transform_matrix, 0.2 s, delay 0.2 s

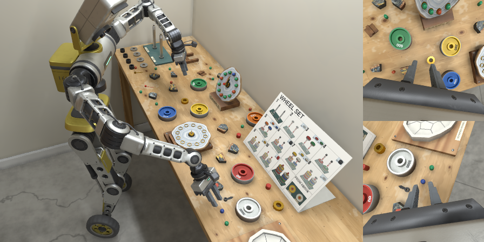R 626 -462 57, 52 -28 -80, -48 -88 0, 25. L 435 250 174, 29 0 -96, -1 -100 -1, 33. Base. Camera 541 -1175 1088, -6 74 -66, 99 10 2
right matrix: 0.706 -0.478 0.522 0.626 -0.385 -0.878 -0.283 -0.462 0.594 -0.001 -0.805 0.057; gripper: 0.025
left matrix: 0.956 -0.008 0.293 0.435 -0.010 -1.000 0.003 0.250 0.293 -0.006 -0.956 0.174; gripper: 0.033
base: 0.000 0.000 0.000

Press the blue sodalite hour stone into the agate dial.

right matrix: 0.706 -0.479 0.522 0.642 -0.386 -0.878 -0.283 -0.467 0.594 -0.001 -0.805 0.033
left matrix: 0.956 -0.008 0.292 0.435 -0.009 -1.000 0.004 0.250 0.292 -0.006 -0.956 0.174
